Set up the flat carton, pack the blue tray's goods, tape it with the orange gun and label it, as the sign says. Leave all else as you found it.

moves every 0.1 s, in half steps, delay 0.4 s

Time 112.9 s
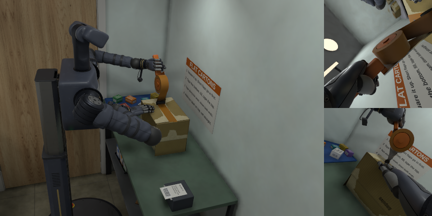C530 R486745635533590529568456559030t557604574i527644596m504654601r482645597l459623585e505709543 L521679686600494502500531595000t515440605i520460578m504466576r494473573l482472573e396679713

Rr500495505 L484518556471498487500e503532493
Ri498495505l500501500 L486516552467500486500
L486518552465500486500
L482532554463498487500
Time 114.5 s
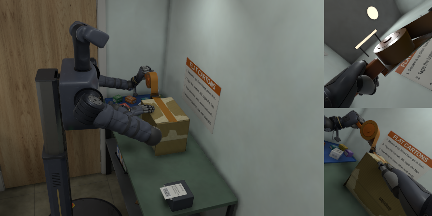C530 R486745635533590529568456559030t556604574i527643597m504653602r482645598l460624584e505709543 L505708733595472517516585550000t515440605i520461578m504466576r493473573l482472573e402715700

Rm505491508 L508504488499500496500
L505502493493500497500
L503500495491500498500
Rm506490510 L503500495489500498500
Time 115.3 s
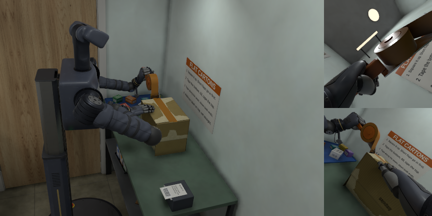C530 R486745636533590529568456559029t556604574i527643597m504653602r482645597l460624584e505709543 L505709731593468517520584550000t515440605i520461578m504466576r493473573l482472573e404717698

L504526497
L504532497
L504530497
Ri499497504 L505528495496498501500
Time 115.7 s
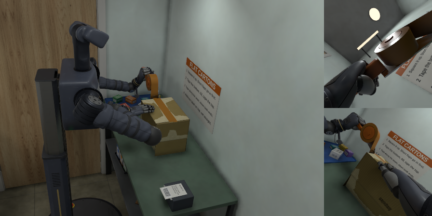C530 R486745636533590529568456559029t556604574i527643597m504653602r482645597l460624584e505709543 L505709730593468517520585549000t515440604i520461578m504466576r493472573l482472573e404717698

L505526495
L505516495496500501500
Rm506491510
Ri499498503
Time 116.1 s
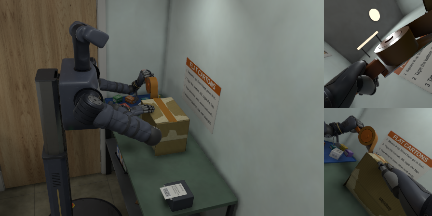C530 R486745636533590529568456559029t556604574i527643597m504653602r482645597l460624584e505709543 L505714730593468516520585549000t515440604i520461578m504466576r493472573l482472574e407720696

hold
Rm506492508 L502498500494498499500t497480480
R502516500 L499492506489496494500r501499496
Ri498497503 L498484513486494491500
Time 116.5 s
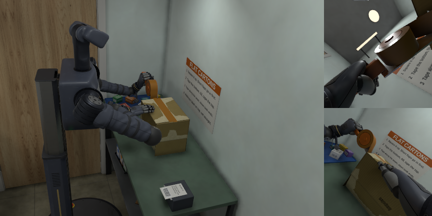C530 R486745635533590529568456559030t556604574i527644597m504653602r482645597l460624584e505709543 L506718730594468515520584550000t515440604i520461577m504466576r493472573l482472574e409721695

L500470510488496492500t497480480
L503460504
Rm505491509 L502462498492498500500
Ri498496504 L503472495492498500500
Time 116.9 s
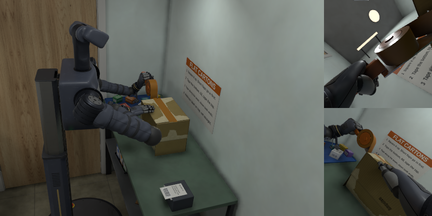C530 R486745635533590529568456559030t556604574i527644597m505654602r483645597l460624584e505709543 L505717730593467516522584549000t514440604i520461577m504466575r493472573l482472574e409721695

L503484495491498498500
L505494493489500498500
Rm505491509
Ri499496504
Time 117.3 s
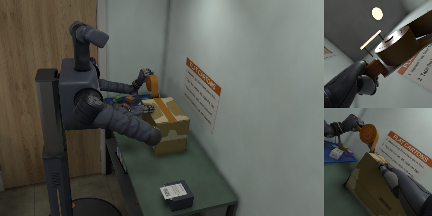C530 R486745635533590529568456559030t556604574i527644596m505654602r482645597l460624584e505709543 L505710731591464519524585546000t514440604i520462577m504466575r493472573l482472574e406720696

L505500495494498499500
hold
Rr500495506 L505502495
Ri499495505m505490509 L505506493492498500500
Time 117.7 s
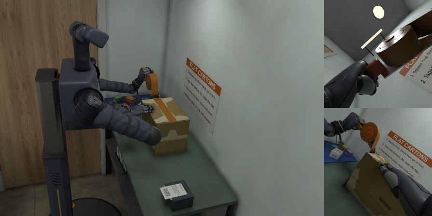C530 R486745636533590529568456558030t556604574i527643597m504654602r482645597l460624584e505709543 L505708731591464519525586545000t514440604i520462577m504466575r493472573l482471574e405720696

L507512493
L507522493491498498500
Ri499495505r500496505 L507526493
Ri499495506m505490510 L507528493t498480480
Rr499497504 L505528493
Rr500496505 L505526493494496501500r501499496
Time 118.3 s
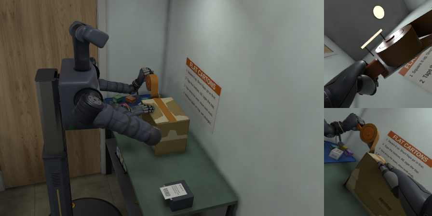C530 R486745636533590529568456558029t556604574i527643597m504653602r482645598l460624584e505709543 L505709731591464519525586544000t514440603i520462577m504466575r493472573l482471574e406720696

Ri499496504r500495505 L506524491t498480480
Rm505491509r500496504
hold
Ri499497504r500497503
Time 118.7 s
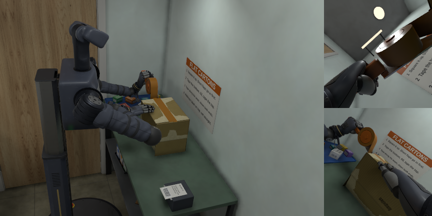C530 R486745636533590529568456558029t556604574i527643597m504653602r482645598l460624584e505709543 L505715731591463519525586544000t514440603i520462577m504466575r493472573l482471574e409722694

Rr500496503
L507498493494496499500
Rr500496504 L512478479505496503500e484490511
Ri499497503r500495505 L519458462518498509500
L519446453522498510500
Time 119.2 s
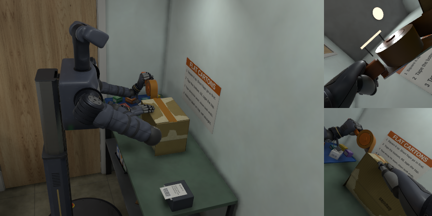C530 R486745636533590529568456558030t556604574i527643597m504653602r482645597l460624584e505709543 L505717730591464519525586545000t513440603i520462577m504466575r493472573l482471574e410723693

Rr500495506 L519444451524496510500
Ri499496504 L521442451524496510500t498480480
L521442451522498510500
Rr500495505 L521450449522498510500
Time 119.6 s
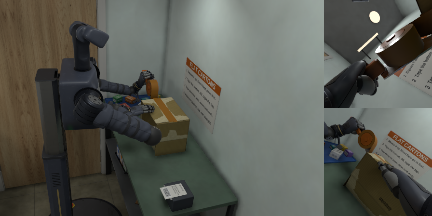C530 R486745636533590530568456558030t556604574i527644597m504653602r482645597l460624584e505709543 L507713727593466515522582553000t513440603i520462577m504466575r493472573l482471575e407719696

L520458447522498510500
L522464445522498510500
L522466447520498510500
Rm506491510r500495506 L515478464511498506500
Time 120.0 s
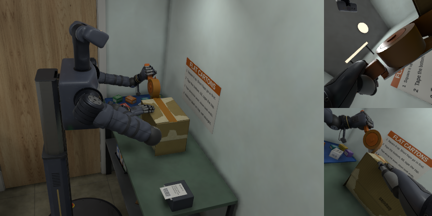C530 R486745636533590529568456559030t556604574i527643597m504653602r482645597l460624584e505709543 L511701717595471508515569571000t513441603i520462577m504467575r493472573l482470575e400709703

L507492484
hold
Rm505492509 L504500497
Rm505491509
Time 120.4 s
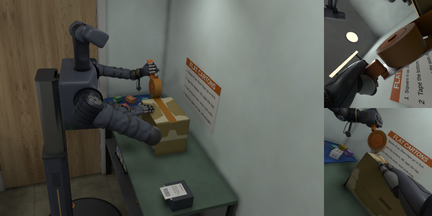C530 R486745636533590529568456559030t556604574i527643597m504653602r482645597l460624584e505709543 L514693706598478502510552585000t513441603i520462577m504467575r493472573l482470575e396699707

Rm505490510 Le497538482
Le498566468
Rm505491509 L504500497e502580459
Rm505492508r499495505 Le507582454
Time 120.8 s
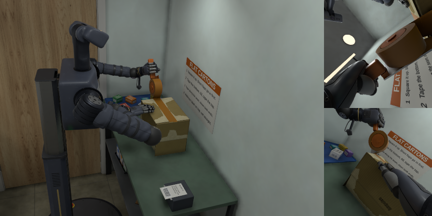C530 R486745635533590529568456558030t556604574i527643597m505654602r482645597l460624584e505709543 L515692704598479501510549587000t513441603i520462577m504467575r493472573l483470575e396697708

Le513580451
Le518578448
Le524576444
Le530572443
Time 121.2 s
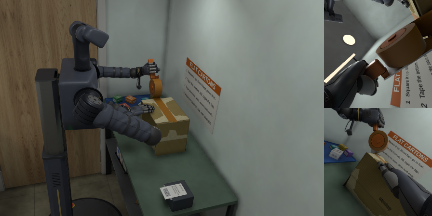C530 R486745636533590529568456558030t556604574i527643597m505654602r482645598l460624584e505709543 L515692704598479501510548587000t513441602i520463577m504467575r493472573l483470575e396706704

Ri499497505 Le535568440
Le543564437
Rm504492508 Le549558436
Ri499497503 Le539544448
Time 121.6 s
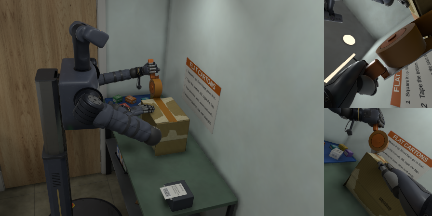C530 R486745636533590529568456559030t556604574i527643597m505654602r482645597l460624584e505709543 L515692704598479501510548587000t513441602i520463577m504467575r493472573l483470575e400720695

Ri499497504
Rm504491508r500495506
Ri499497503
Ri499496504
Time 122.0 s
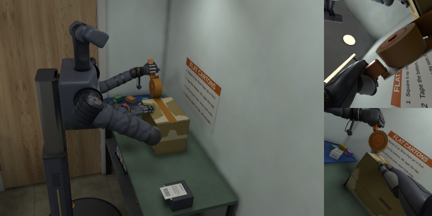C530 R486745635533590529568456559030t556604574i527644597m505654602r482645597l460624584e505709543 L515692704598478501510548587000t513441602i520463577m504467575r493472573l483470575e408731685

R502512498m504490509r500495505 L504500499
R505482495494498509500i500496504 L496500523493494503500
R510450490494498511500m504490510r500495505 L487500549496490509500
R524444477499498515500i500499501m503491508e528468464 L487502558489486514500
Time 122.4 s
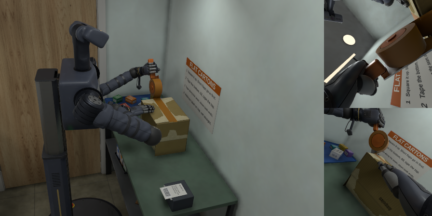C530 R486745636533590529568456559030t556604574i526644597m504653601r482645597l460624584e505709543 L515692704598478501510548587000t513441602i520463577m504467575r493472573l483470575e410733682

R534456463504498520500i500502497m499500500r500502497e529470437 L490506551479482518500t498480480
R539466452508498521500i500503497m497506495r500504496e525476418 L492506544473478519500
R541472449510498520500m496508493r500504496e516480413 L492506540473478519500
R540476454510500520500 L490510541475478519500
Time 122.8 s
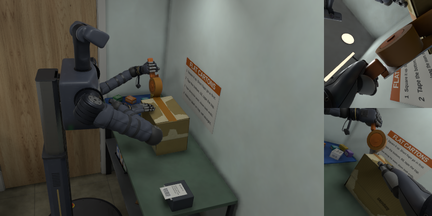C530 R487740634530591528569459560024t556604574i526640600m508646608r482641602l460624584e506707542 L514693710598482504506548587000t513441602i520462577m504466575r494472573l483471575e409731685

R539478458510500518500m499505496r500501499 L490512541475476519500r501499496
R539482460512498518500 L488514541475476519500
R537484460512498518500m500502498 L487512537477476517500
R537486460514500518500m500501499e491480422 L486514533477474517500
